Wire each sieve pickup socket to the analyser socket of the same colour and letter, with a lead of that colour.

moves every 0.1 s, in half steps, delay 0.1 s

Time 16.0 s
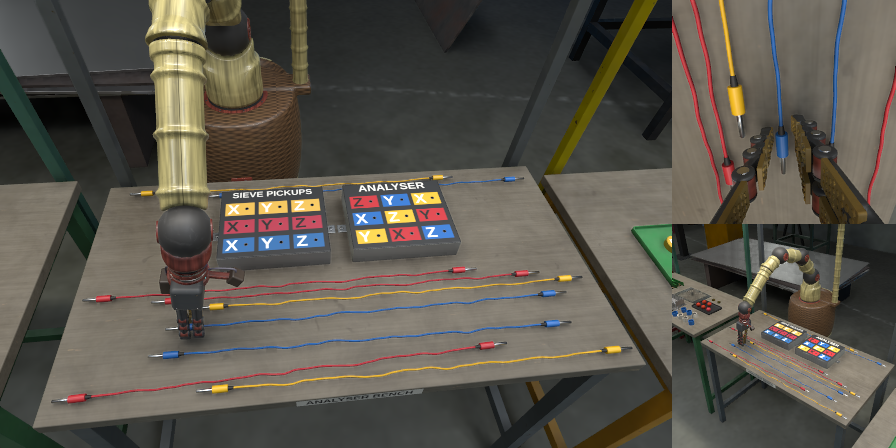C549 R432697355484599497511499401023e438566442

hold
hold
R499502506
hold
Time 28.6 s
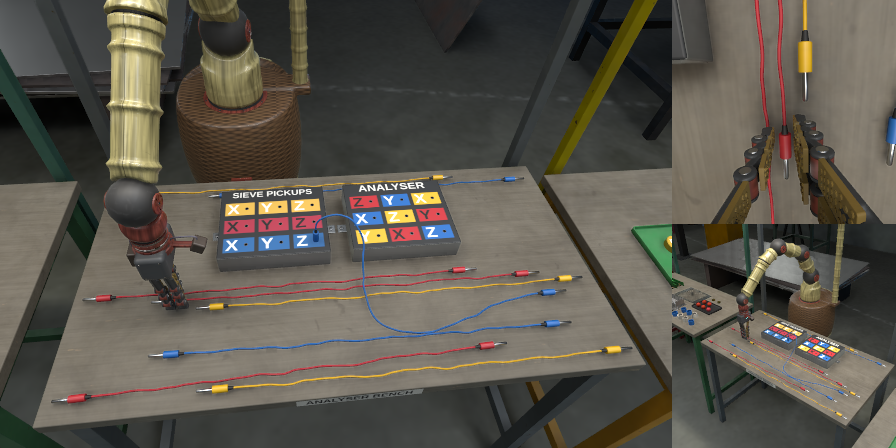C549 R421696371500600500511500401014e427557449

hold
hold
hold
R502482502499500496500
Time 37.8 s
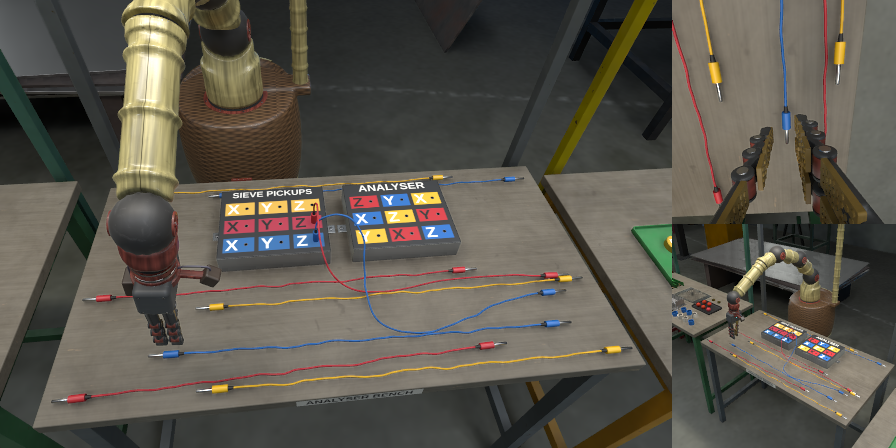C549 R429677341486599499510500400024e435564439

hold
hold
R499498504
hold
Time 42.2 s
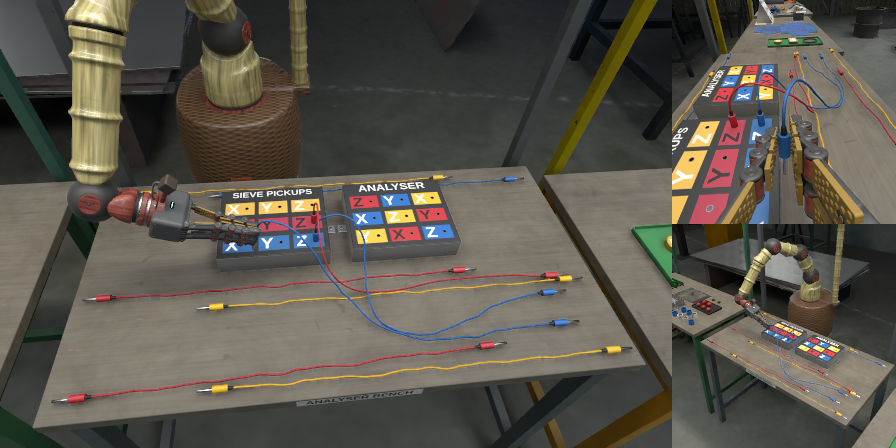C549 R460667394595531509509500400013e412562450

R540522552504498474500
R544518532502498482500
R539512517500500490500
R525506510
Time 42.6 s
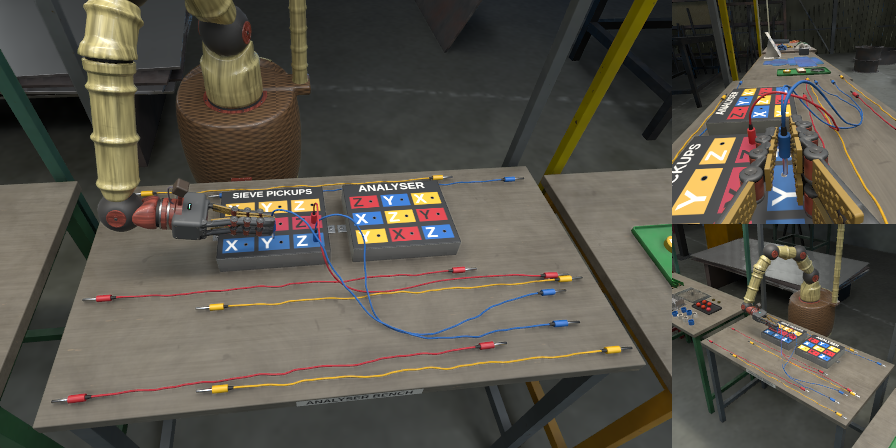C549 R468671402598517510510500400013e413568446

R507498504500500500500
hold
hold
hold
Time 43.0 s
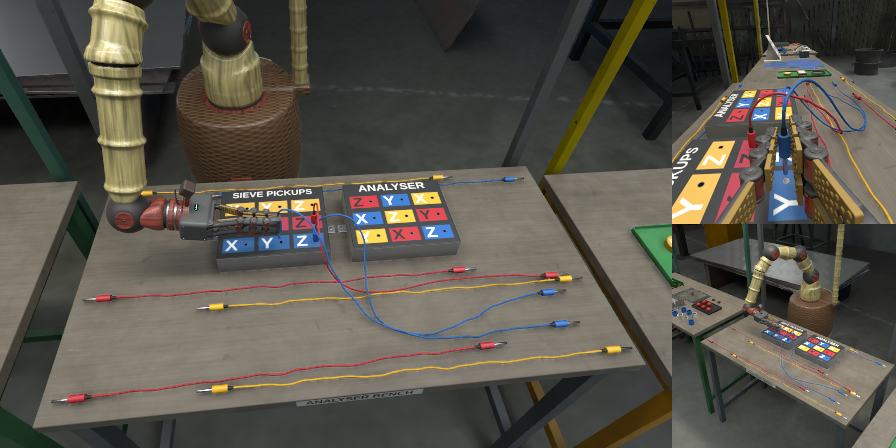C549 R469671402598517510510500400013e413568446

hold
hold
hold
R503504503
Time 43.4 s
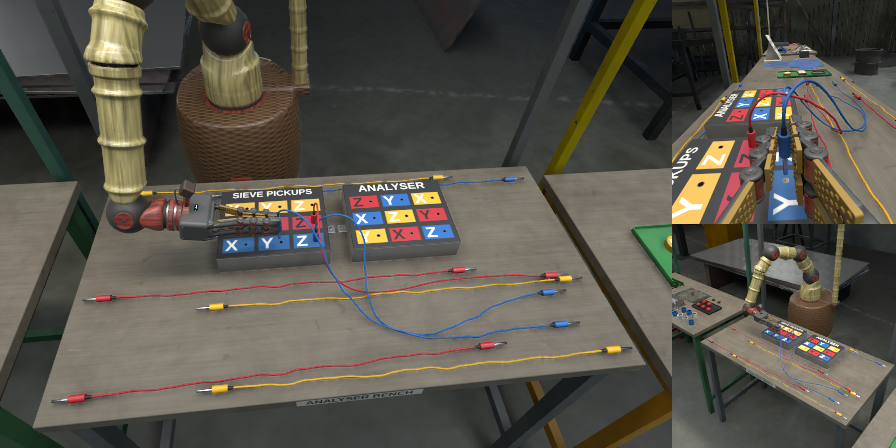C549 R469671402598517510510500400013e413568446

R506512501
R506516501
R502514500
R502514502
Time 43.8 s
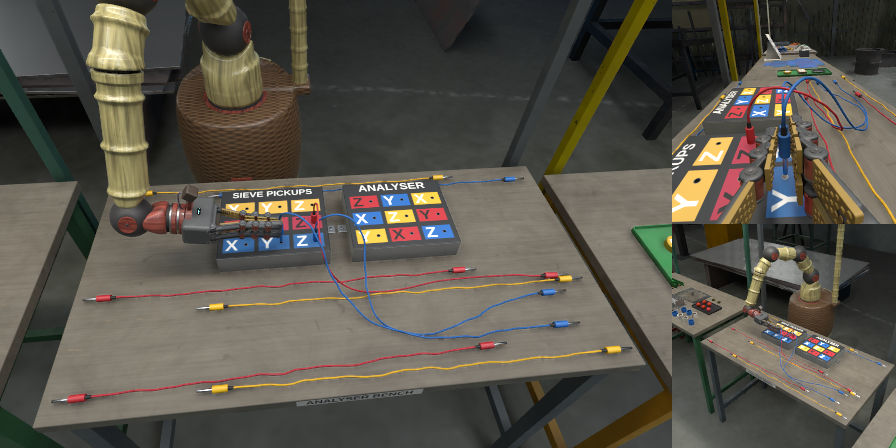C549 R470674402598517510510500401013e414570445

R500512502
hold
R502502502
R502498502
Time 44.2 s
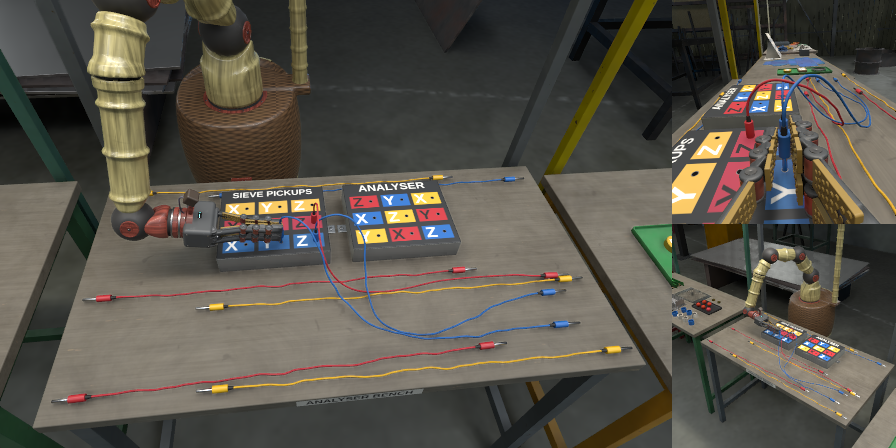C549 R470677402598517510510500401013e413573443

hold
hold
hold
R502506502
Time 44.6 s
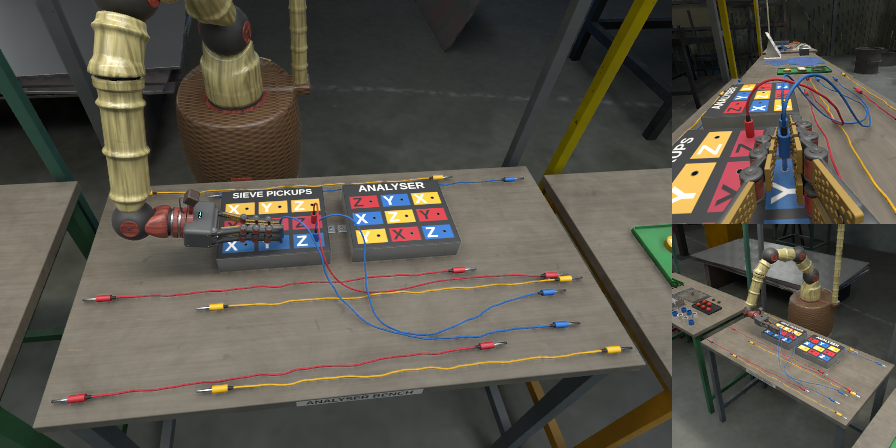C549 R470677402598517510510500400013e413572443

R502516502500500502500
R502524502
R502530502499500504500
R502530502
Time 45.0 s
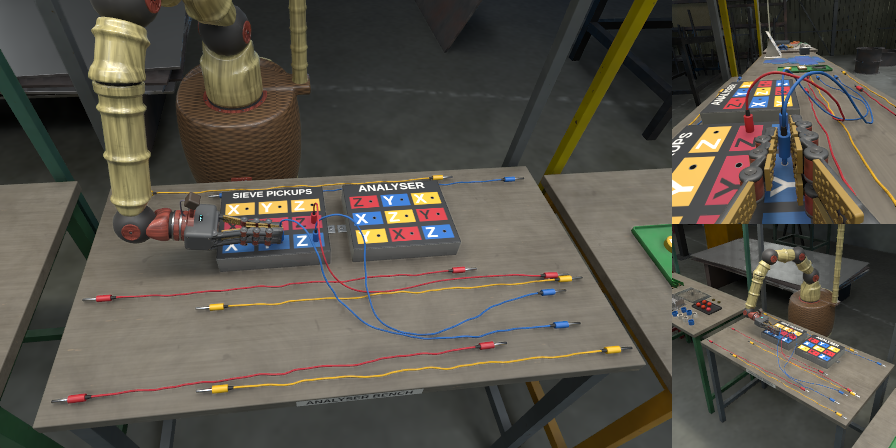C549 R470679402598517510510500401013e413575442

R502534502501502506500
R504526501
hold
hold
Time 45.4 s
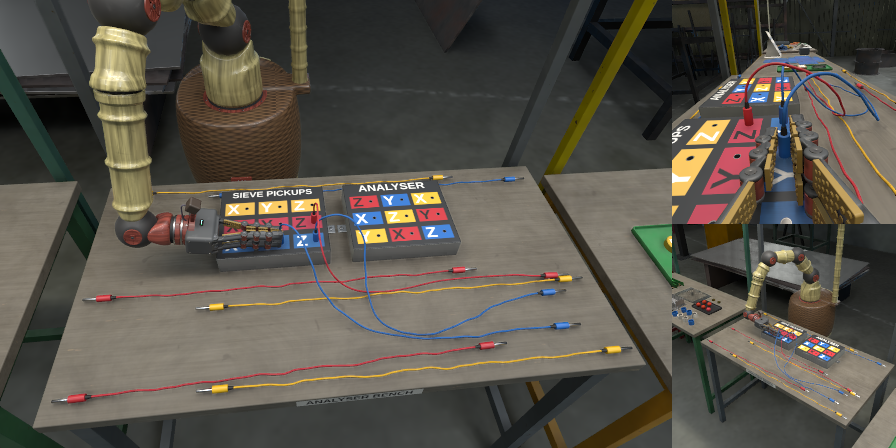C549 R470682402598516510510499401013e413578441

hold
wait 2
R504506501501500504500
R504500501502500502511
R504498501
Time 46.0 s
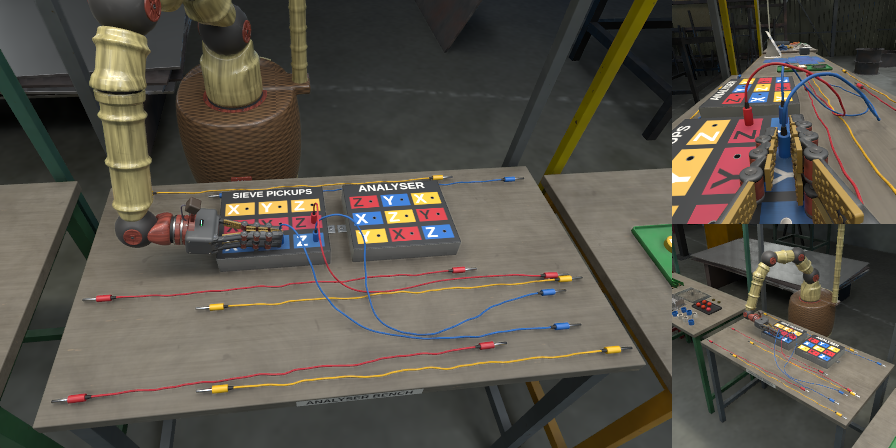C549 R470682402598516510510500401013e413578440

R503498503500502502500
hold
hold
hold
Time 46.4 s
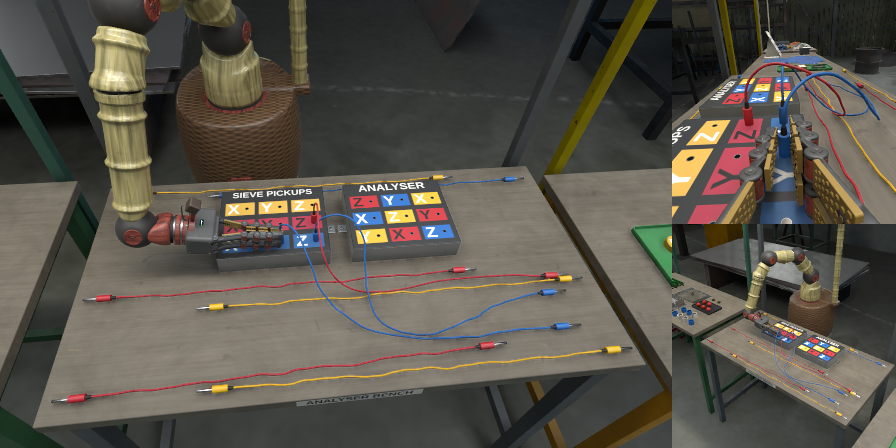C549 R470682402598517510510500400018e413577441

hold
hold
R496496501
R482494498500500502500
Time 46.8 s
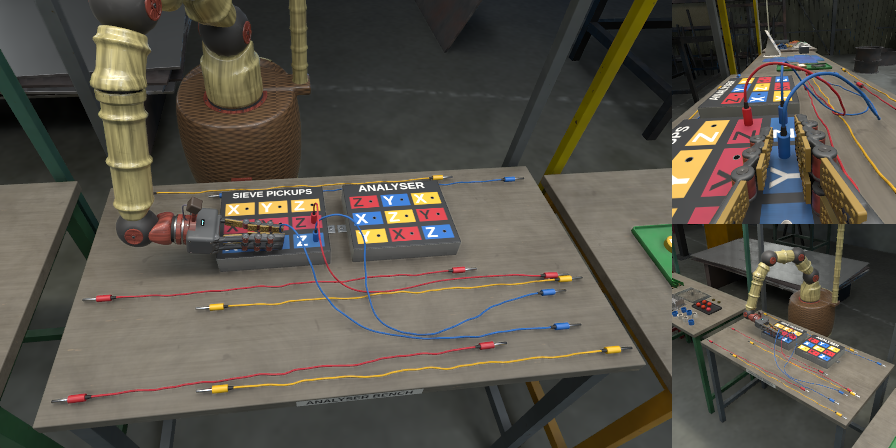C549 R470682402598517510510500400024e413577441

R466488497499500506500
R455474498498500518500
R452462495498500528500
R458458487497500534500
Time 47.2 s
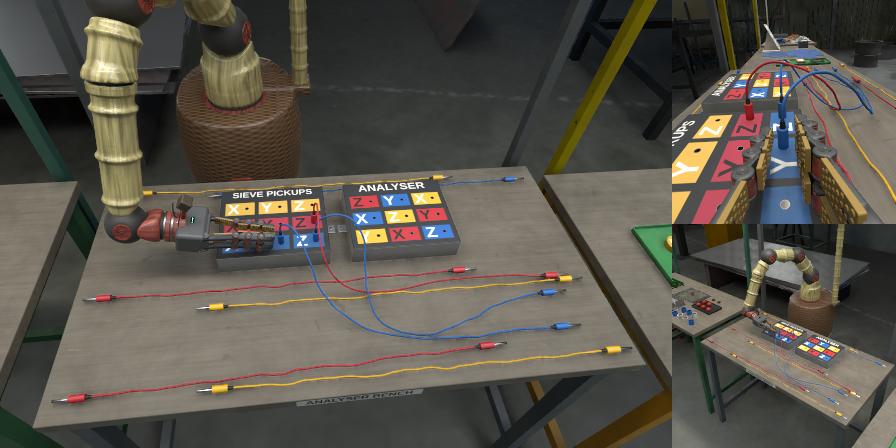C549 R463679401596526509509500400024e410568447

R467464474496498538500
R477468458496498538500
R486472444496500538500
R492476435496500538500
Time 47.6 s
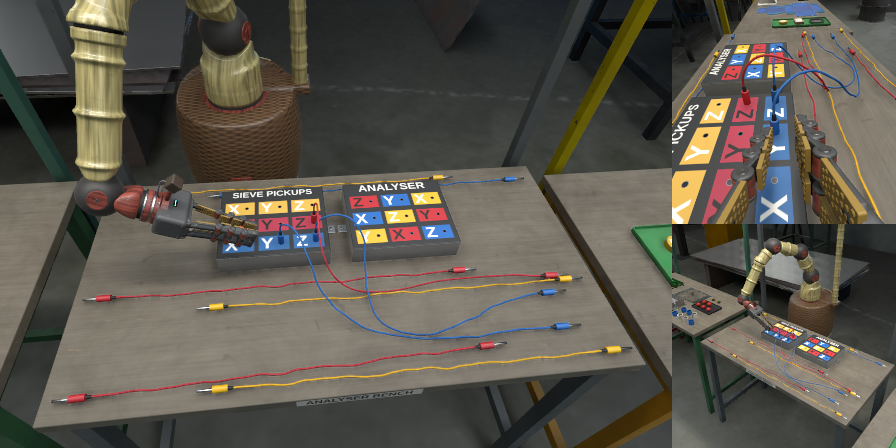C549 R456672394586550508510500400024e414556454

R497478430496500538500
R500480426496500538500
R502482427496500538500
R502484427496500538500
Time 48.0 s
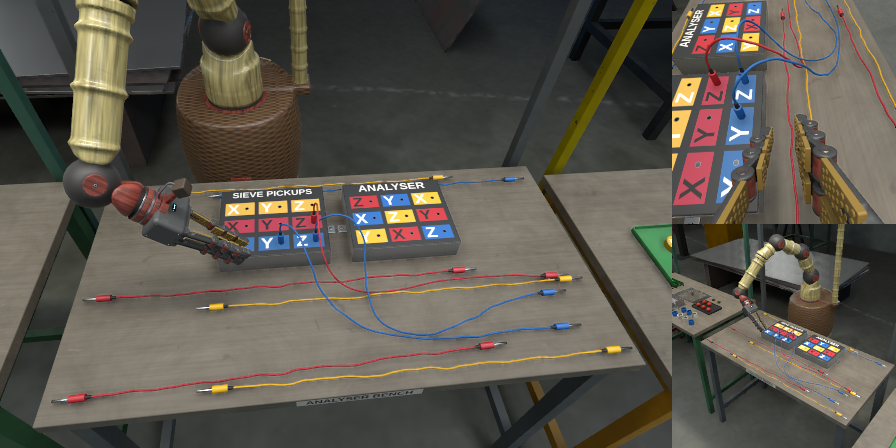C549 R455669381571570507510500401024e420552454

R500488426494500536500
R500492426494500536500
R500494426496500538500
R502498427496502538500
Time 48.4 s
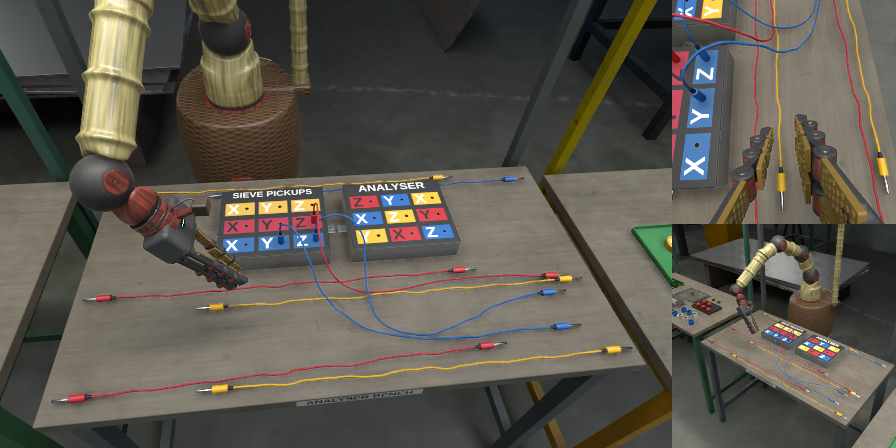C549 R454667364550587505510500401024e427553450

R502502429494500538500
R502508429494500538500
R500510428496500538500
R500516428496500538500
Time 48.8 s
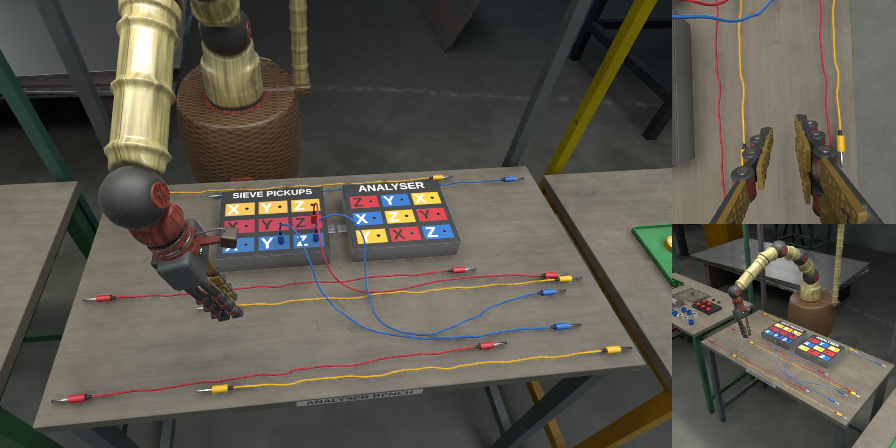C549 R455668348524597502510500401024e436559443

R499520430494500538500
R500530436494500536500
R498538442497500532500
R497540458496500526500
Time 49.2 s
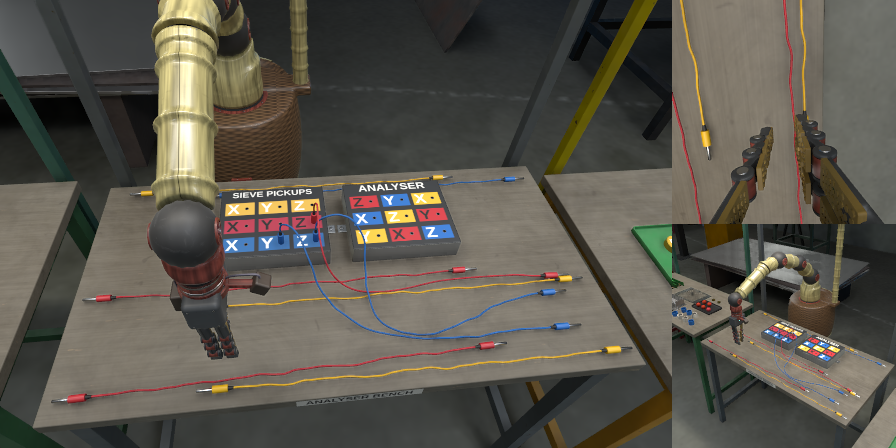C549 R455672332497600499510500401024e445572433

R495532474498500518500
R495516493
hold
R497498503498498500500
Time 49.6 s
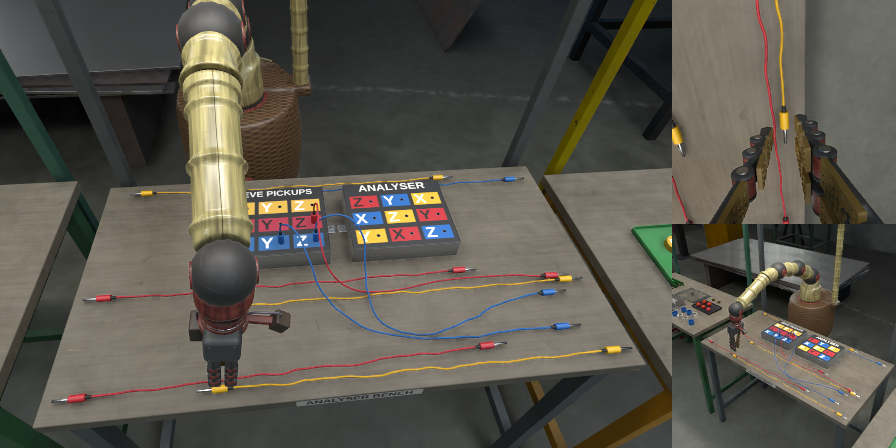C549 R455679325483599499510501400024e450584427

R497496503
hold
R497500503
R495510503501500496500
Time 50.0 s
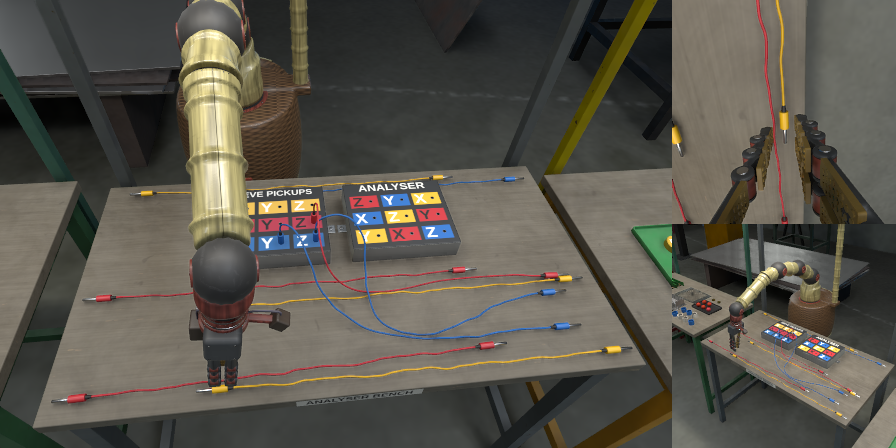C549 R455679325483599498511500401024e450584427

R493522503500500490500
R492538500502500482500
R492548500503498478500
R491554502502498482500
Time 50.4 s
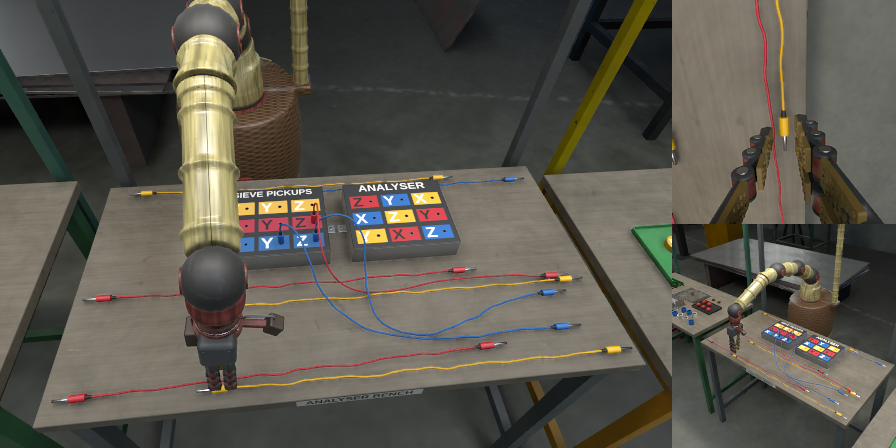C549 R454684324490599499511500401024e447586426

R495548503501500488500
R497536503499500494500
R498522502498500498476
R499510504
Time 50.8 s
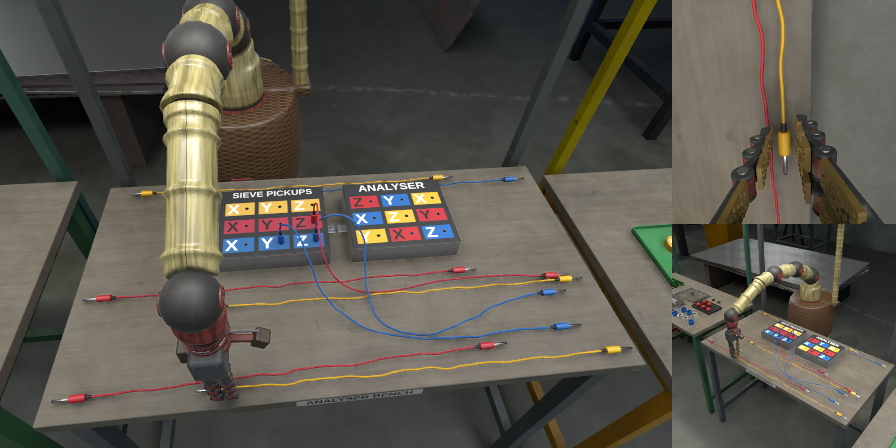C549 R453695324499600500511500401024e444591424

hold
hold
hold
hold
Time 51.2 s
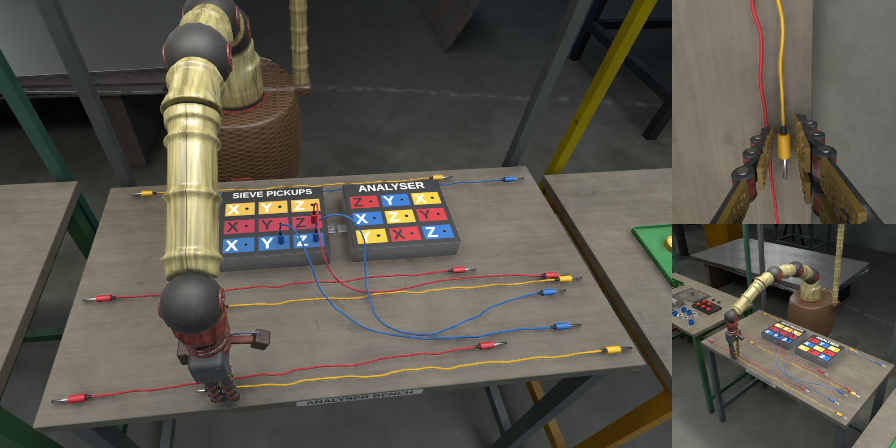C549 R453696324500600500511500401019e444592424

R498500502
hold
hold
R497482505499500496500
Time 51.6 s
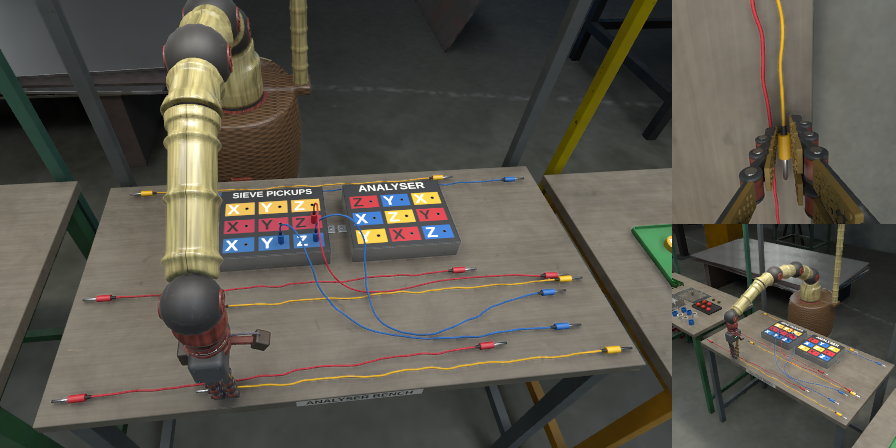C549 R453696324500600500511500401013e444592424

R495464511500500490500
R492440519502500480500
R491430531505500470500
R489428543504500464500
